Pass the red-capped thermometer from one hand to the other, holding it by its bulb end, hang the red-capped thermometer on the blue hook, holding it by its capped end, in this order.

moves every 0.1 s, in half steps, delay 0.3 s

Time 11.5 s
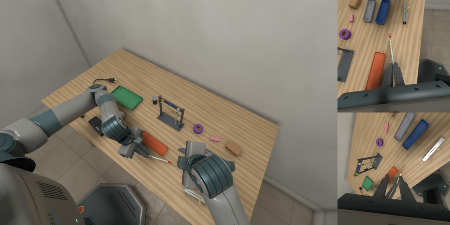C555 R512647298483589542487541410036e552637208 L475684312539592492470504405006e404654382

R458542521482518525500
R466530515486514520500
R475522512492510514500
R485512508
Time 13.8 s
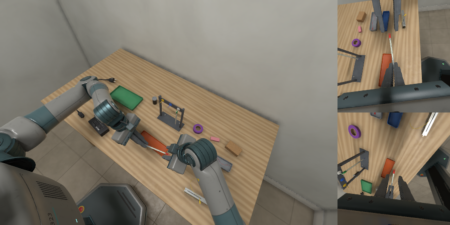C555 R499663306465589531461516409033e549647219 L474673319544589489461508408006e397647387

R487526507
R492512503
hold
hold
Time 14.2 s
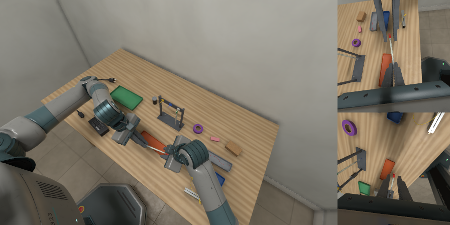C555 R496672309465589531462517409026e547653220 L474673319544589489461508408006e397647387

R499498499500500500474
hold
hold
hold
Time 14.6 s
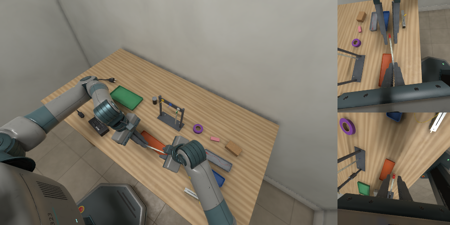C555 R495673310465589531462517409026e547654220 L474673319544589489461508408006e397647387

hold
hold
L499498499500500500523
hold
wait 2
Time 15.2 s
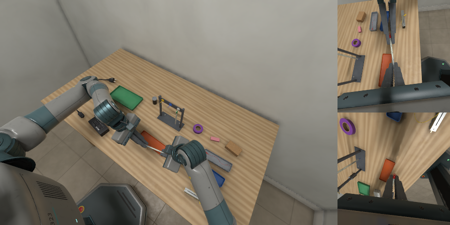C555 R495673310465589531462517409007e547654220 L474673319544589489461508408006e397647387

L494492500500500500507
L489480503
R499496501500498497500 L474466514500500500507
R499494507501494493500 L454454528
